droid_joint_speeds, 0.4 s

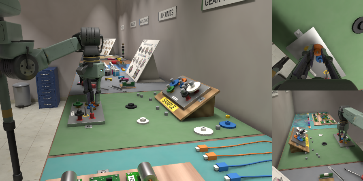R joints -47 105 74 135 68 91 35, 519 -132 861, 0 0 -100, 82 -58 0, 23. Torso joints 568. Base. Camera 505 -1003 1102, 21 95 -23, 98 -21 0

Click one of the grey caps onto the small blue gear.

[-0.09, 0.02, -0.12, -0.27, -0.09, 0.18, 0.30, 0.81, 0.000, 0.000, 0.000, 0.000]
